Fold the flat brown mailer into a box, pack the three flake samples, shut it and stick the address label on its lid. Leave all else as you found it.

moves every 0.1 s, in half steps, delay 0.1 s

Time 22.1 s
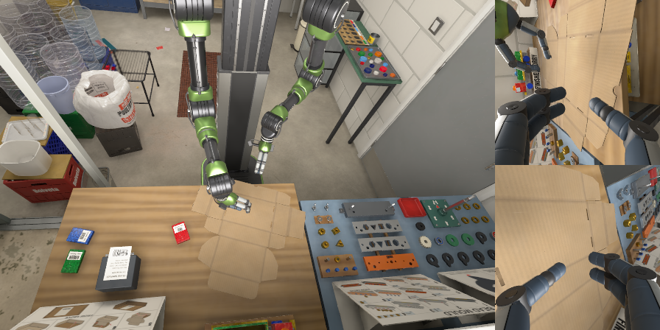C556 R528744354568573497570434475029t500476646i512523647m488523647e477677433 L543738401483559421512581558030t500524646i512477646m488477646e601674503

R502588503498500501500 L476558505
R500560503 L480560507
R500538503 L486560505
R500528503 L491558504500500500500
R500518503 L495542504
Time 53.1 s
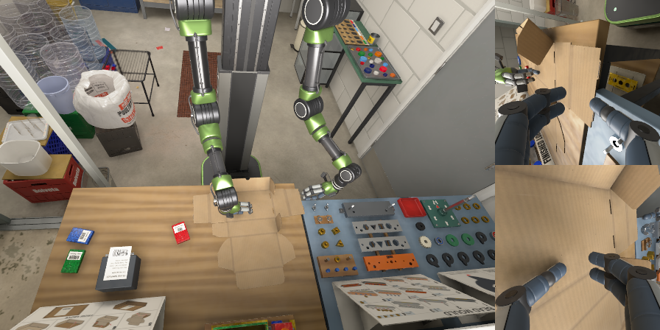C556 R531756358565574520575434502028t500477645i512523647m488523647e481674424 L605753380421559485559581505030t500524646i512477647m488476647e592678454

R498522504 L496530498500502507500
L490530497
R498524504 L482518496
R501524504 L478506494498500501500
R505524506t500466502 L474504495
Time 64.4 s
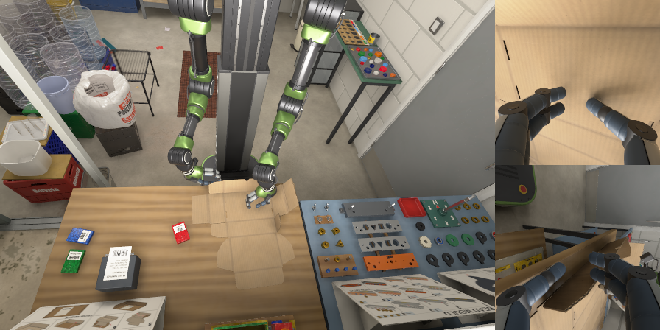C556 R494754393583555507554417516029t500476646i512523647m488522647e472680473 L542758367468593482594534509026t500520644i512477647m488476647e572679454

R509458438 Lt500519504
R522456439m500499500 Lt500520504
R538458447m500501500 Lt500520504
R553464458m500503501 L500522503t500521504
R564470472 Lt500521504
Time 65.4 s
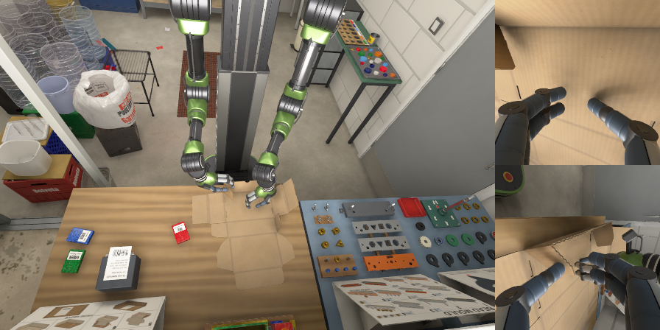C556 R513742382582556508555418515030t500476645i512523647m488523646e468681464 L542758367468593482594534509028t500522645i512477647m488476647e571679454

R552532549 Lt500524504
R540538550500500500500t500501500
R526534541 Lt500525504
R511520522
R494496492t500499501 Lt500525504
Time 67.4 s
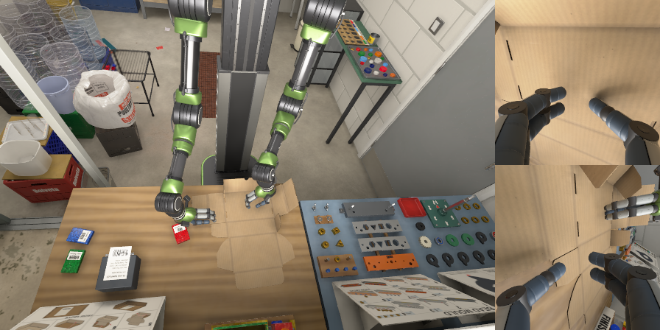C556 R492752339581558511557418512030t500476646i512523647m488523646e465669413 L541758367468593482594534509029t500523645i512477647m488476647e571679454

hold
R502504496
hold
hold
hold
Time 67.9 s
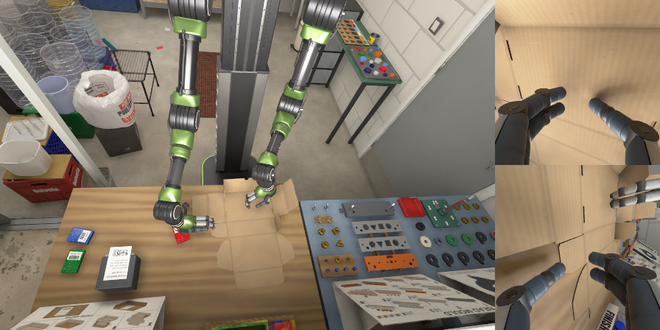C556 R492754337580559511558419511030t500476646i512523647m488523646e465667409 L541758367468593482594534509030t500524645i512477647m488476647e571679454

hold
hold
R503502498
R505502496 Lt500528503
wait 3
R504514502 L505526504
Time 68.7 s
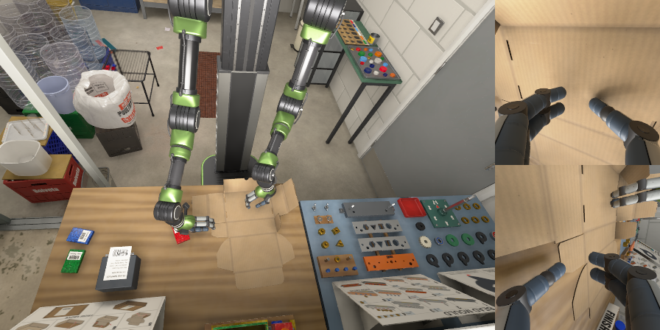C556 R492754336580559511558419511030t500476646i512523647m488523646e465667408 L541758367468593482593534509030t500524645i512477647m488476647e571679454

R506526505498500501500 L505528504
R512524506 L505530504
R519516506
R524508502 L502532503
R525504504t500499500 L497532502
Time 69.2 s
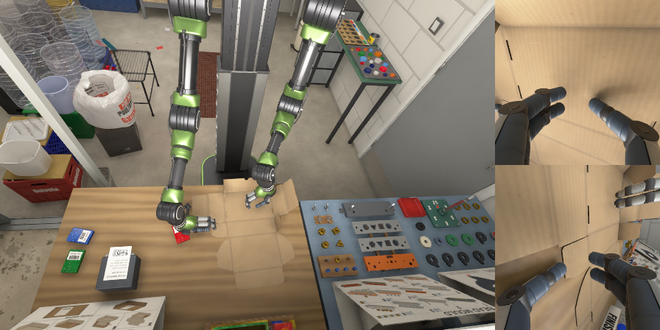C556 R494757337580559510558419512028t500478645i512523647m488523646e466667408 L541758367468593482594534509029t500523645i512477647m488476647e571679453

R521500502t500498500 L494532502
R516498501t500497500 L491532502
R518492501
R520486500502500499500
R518482501t500502500
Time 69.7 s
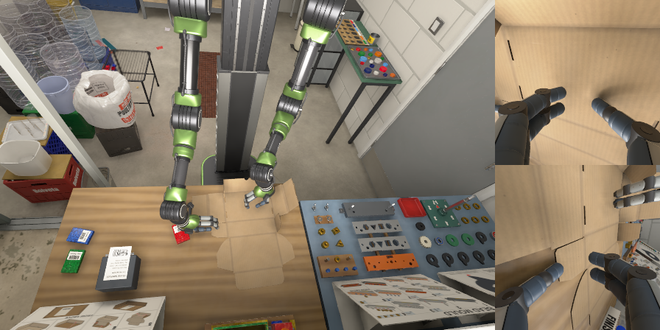C556 R496755338579560510559420512035t500471646i512523647m488523646e467668410 L540757367469594482594533510033t500527646i512477647m488476647e571679453

R516480501t500505500 Lt500523503
R513480500t500508500 Lt500522503
R516478501t500510499 Lt500521503
R518474501t500512499 L502534503
R524470502t500513498 L505532504t500520503
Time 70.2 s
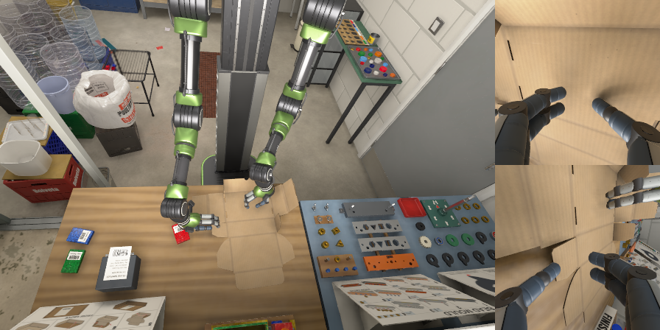C556 R497750338579561510560421512035t500470646i512523647m488523646e467670414 L540757367470594482594532510034t500528646i512477647m488476647e571679453

R535466504t500512498 L507532502t500519504
R545466506t500510498 L508530504t500519504
R559470508 L508530504t500519504
R567474510t500500501 L508528504t500519504
R576484511t500495502
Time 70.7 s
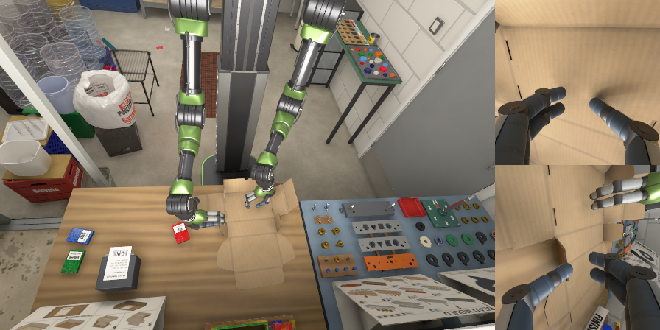C556 R505743339579560510559420512019t500487643i512523647m488523646e470672418 L541758367469593482594533509029t500523646i512477647m488476647e571679453

R581492512t500492503
R584506512499500506500t500490503 Lt500523504
R587520512498500514500t500488504 L502526503
R581538512497502522500t500486503 Lt500524503
R570552510498502527500t500486503
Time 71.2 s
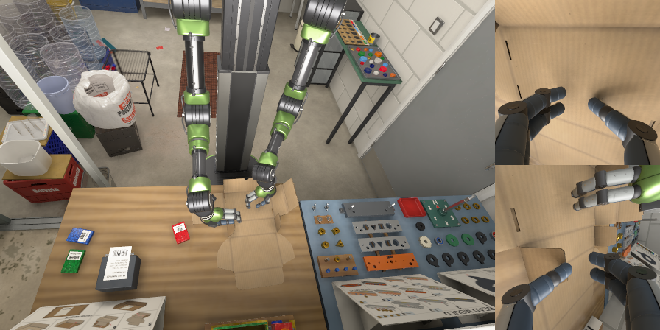C556 R521744342576565510564424513028t500478646i512523647m488523646e476673420 L542758367468593482594534509028t500522646i512477647m488476647e571679454

R555556506496502528500t500492501
R541558504496500525500t500495501 Lt500525503
R527554502497500520500t500498500
R518546501497500512500
R511532502t500499500 Lt500525503
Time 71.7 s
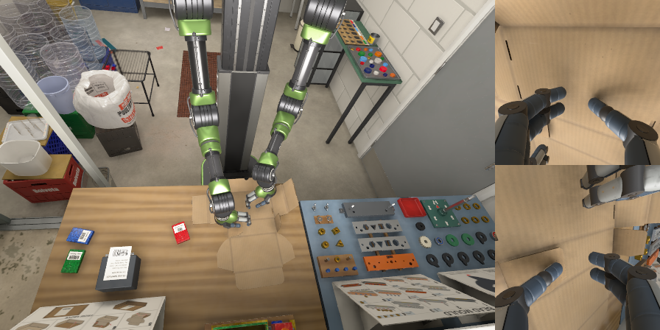C556 R529754342564576507575436514030t500475645i512523647m488523646e482671417 L541758367468593482594534509029t500523645i512477647m488476647e571679453

R508520501t500497501 Lt500525503
R498488501502500496500t500494503
R482458499504500489500
R455440494504500482500t500494503
R428438487503500478500t500497501
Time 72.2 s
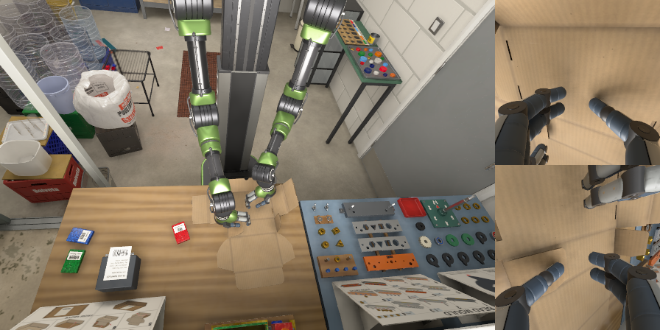C556 R526750342566574508573433513033t500473647i512523647m488523646e480672419 L541758367468593483593534509029t500523645i512477647m488476647e571679454

R406460485503498478500
R401480484503498478500t500502499
R429494488t500504499 Lt500526503
R462498493501500492500
R488500497t500503499
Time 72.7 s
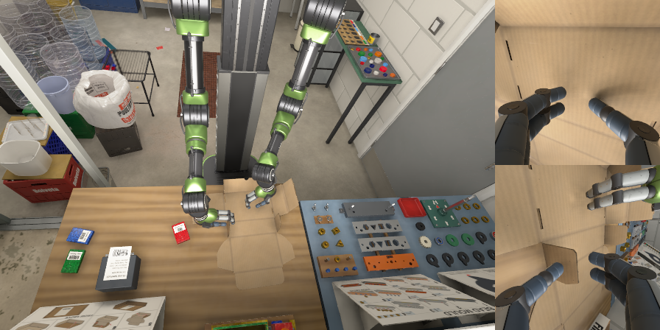C556 R510745340575565509564424513031t500475646i512523647m488523646e473673420 L541758367468593482594534509029t500523645i512477647m488476647e571679454

Lt500526504
hold
hold
Lt500526503
R504502495501500512500t500505500i500495500m500495500
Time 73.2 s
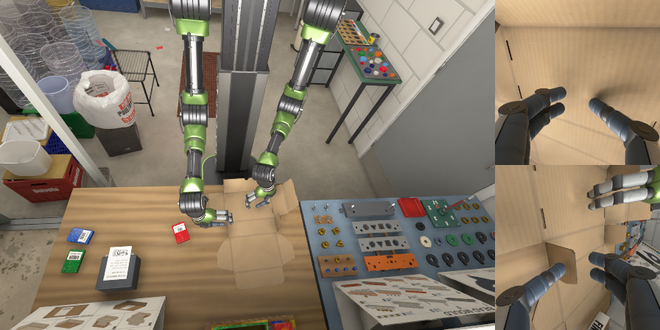C556 R510745340576565509564424513030t500476645i512523647m488523646e472673420 L541758367468593482594534509029t500523645i512477647m488476647e571679453

R507502490502500529500
R512502486504498545500 Lt500526503
R514504482502498553500t500503499
R514506482503498558500t500507497i500494498m500494498
R514512482504498559500t500501500i500499500m500499500
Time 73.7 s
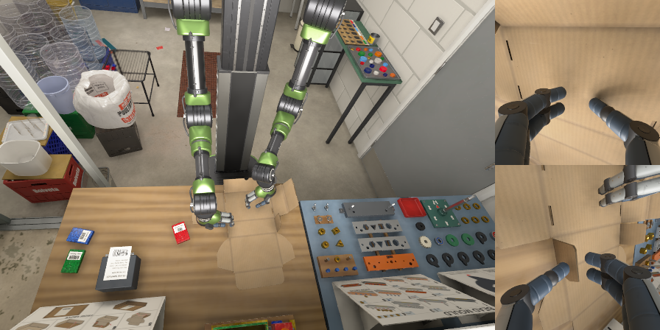C556 R511746338555583511582444512018t500483645i512517646m488518646e478671415 L541758367468593482594534509030t500524645i512477647m488476647e571679453

R515522484504498559500t500499501
R515536484504498559500i500502501
R513538488502498549500
R508526491501498532500
Ri500501500 Lt500527503
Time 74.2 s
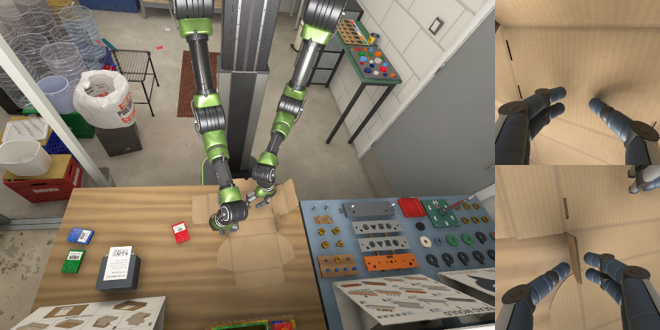C556 R512752335521597514597477512018t500482645i512517646m488517646e490661404 L541758367468593483593534509029t500523645i512477647m488476647e571679453

hold
R500502500
hold
Rt500504500i500496500m500496500
Rt500505500i500495500
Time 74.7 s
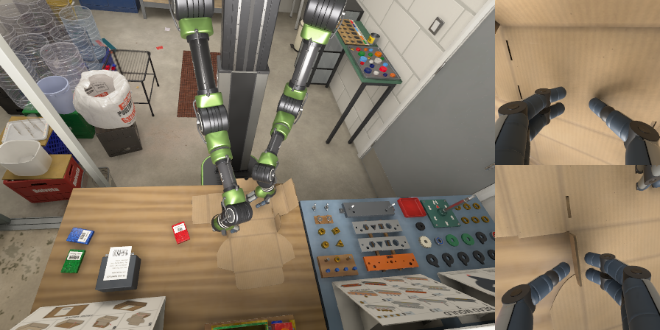C556 R512752335519597514597479513018t500482645i512517646m488517646e491660403 L541758367468593482594534509029t500523645i512477647m488476647e571679453

Rt500505500m500495500
Rt500505500i500495500m500495500
Rt500505500i500495500m500495500
Rt500505500i500495500m500495500
Rt500505500i500495500m500495500
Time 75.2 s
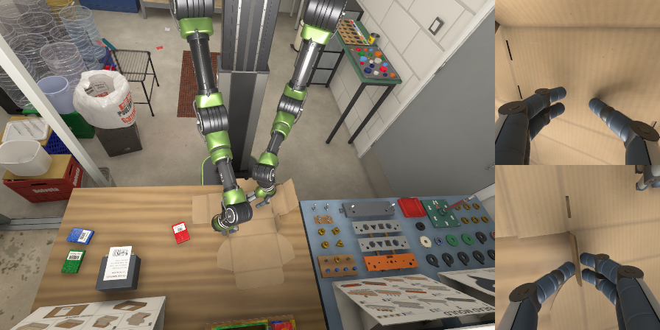C556 R512752335519597514597479513003t500490646i512510647m488510647e491660403 L541758367468593482593534509029t500523645i512477647m488476647e571679453

Rt500505500i500495500m500495500
Rt500502499i500499499m500499499
Rt500506497i500496498m500496498
Rt500511494i500492496m500493496
Rt500512494i500491496m500491496
R500500500i500491496m500491496
R500492507497500500500i500491496
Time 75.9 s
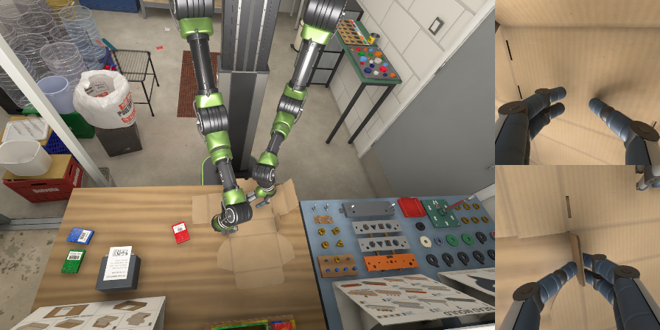C556 R512752335519597514597479513000t500493645i512508646m488508646e491660403 L541758367468593483594534509029t500523645i512477647m488476647e571679453

R499484518
R499480528492498499500
R496478535486498498500
R496484538478500497500
R496488541468500494500
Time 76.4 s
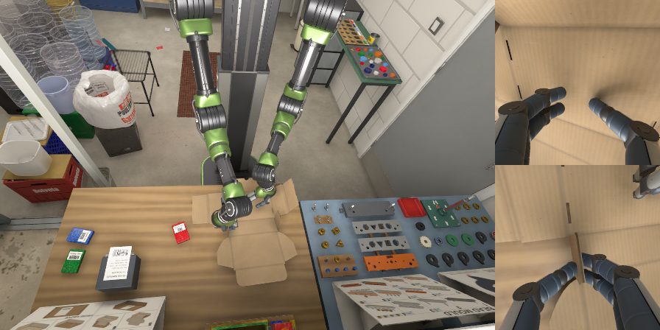C556 R512750338519598509597479514000t500492645i512508646m488508646e488667412 L541758367468593483594534509029t500523645i512477647m488476647e571679454

R497492542461500494500
R495496544457500492500
R495498544455500494500
R495502544455500494500
R494506542455500494500
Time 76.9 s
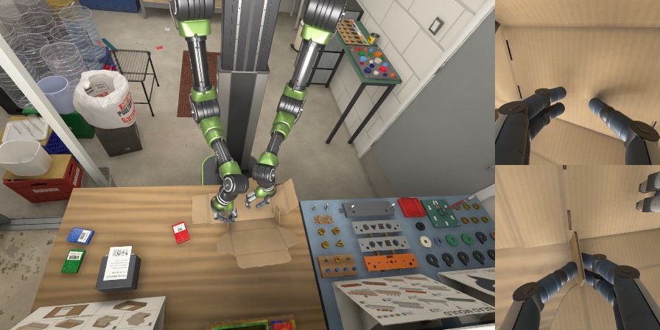C556 R511747345524595479596480520000t500493645i512508647m488508646e478679439 L541758367468593483593534509029t500523645i512477647m488476647e571679453

R494510542457498492500
R494514542460498493500
R495518544468498494500
R495522544
R496526541496500498500
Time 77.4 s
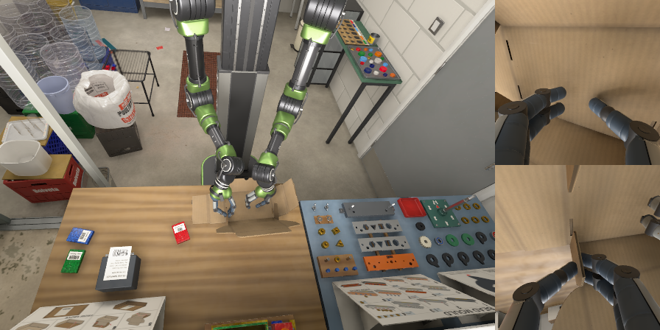C556 R510748352528584453595482526000t500493645i512508647m488508646e470681457 L541758367468593482593534509030t500524645i512477647m488476647e571679453

R495530536504500499500
R496532531507500502500
R497526522t500510496i500489495
hold
hold
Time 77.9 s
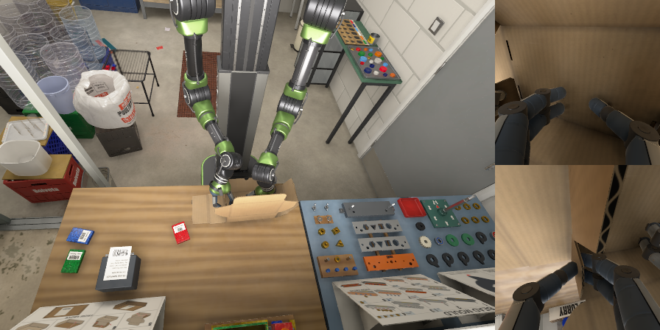C556 R509752358528584453595482526000t500493645i512508647m488508646e468681460 L541758367468593482594534509030t500524645i512477647m488476647e571679453

hold
hold
L505512504t500536501i500491500m500492500
R501506502 L505498504t500547497i500483500m500484500
R500504500503500500500 L505484504t500557492i500476500m500476500
L508470507t500559488i500473500m500473500
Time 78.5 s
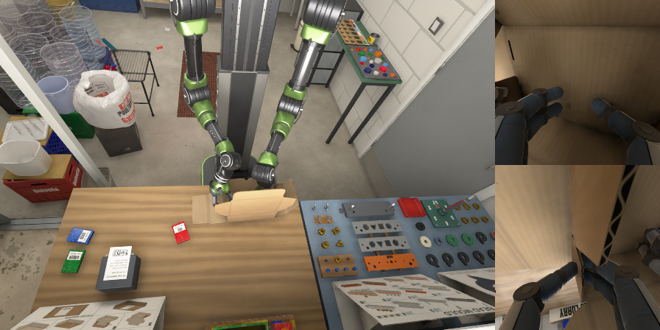C556 R509753358528584454595482526000t500493645i512508647m488508646e468681460 L541756367467593482593535509053t500537646i512467647m488467647e571679454

L511440514491500504500t500548486i500476499m500476499
R501504502 L512402519480502507500i500484499m500484499
L512372523473502508500t500488505
L519366528472500509500t500477510
L546380531476492511500t500474510
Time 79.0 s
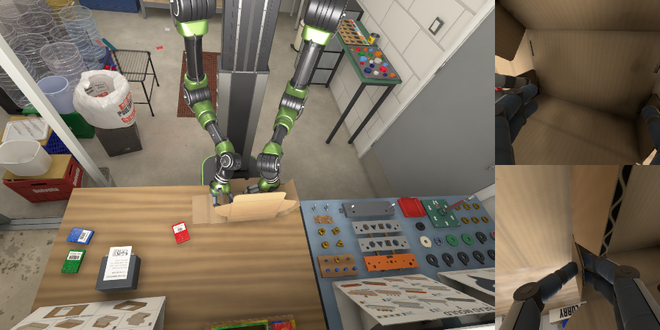C556 R509752358528584454595482526000t500493645i512508647m488508646e468681460 L543740369465590473592538505125t500582638i512440646m488440647e576681466

L577398530482484513500t500485505
L603418530488476517500
L618432531492472519500
L621454534497466522500
L620478537505460526500
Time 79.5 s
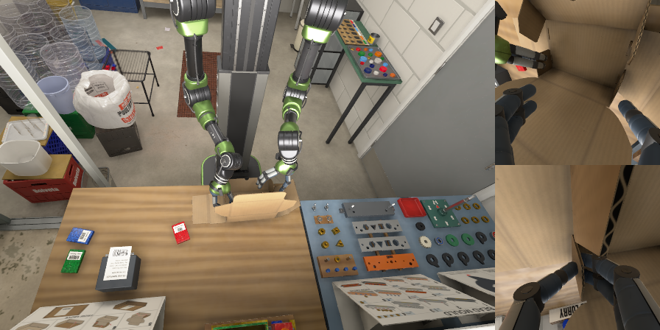C556 R509752358528584454595482526000t500493645i512508647m488508646e468681460 L560721375460582459586549512106t500562645i512440646m488440647e579681481

L613504540513456530500
Rt500508496i500488494m500490496 L606524541517452532500
L598536541519452536500
L597542542521450534500
L596544541522450536500
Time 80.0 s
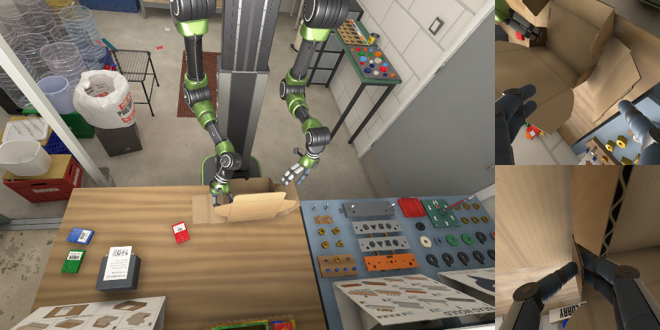C556 R509752358528584454595482526000t500493644i512508646m488508646e468681460 L583723382456576453565563542105t500562645i512440646m488440647e575681484

L591546542522452536500
L571556544525452534500
L550564547527452532500
L530574550531454532500
L512582549533456530500
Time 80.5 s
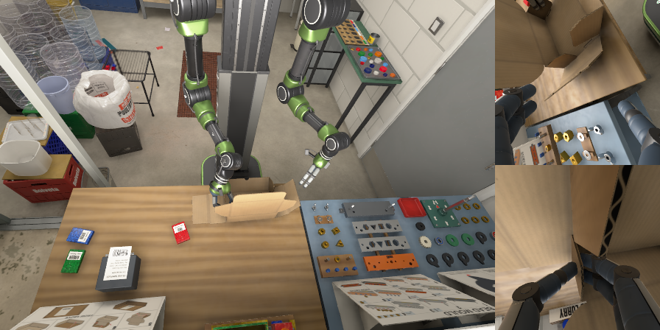C556 R509752358528584454595482526000t500493644i512508646m488508646e468681460 L598734391454573450528566570105t500562645i512440646m488440647e574681480

L479592536530464523500
L446590521525472516500
L422554506517476510500
L414512499511478504500
L416482495503478500500
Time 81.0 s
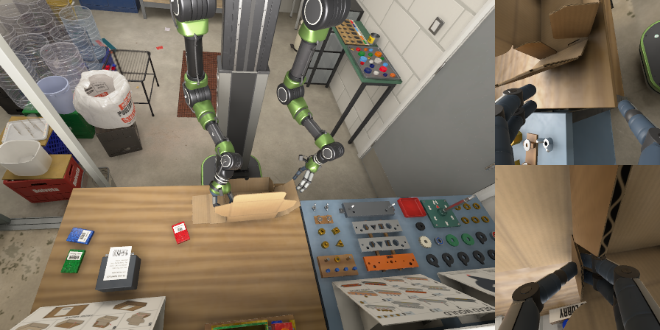C556 R509752358528584454595482526000t500493644i512508646m488508646e468681460 L591750396455576452501554584105t500562645i512440646m488440647e574681482

L421472494498478497500
L425474494495478494500
L428476494492478493500
L427484492492478496500
L427492492492480496500
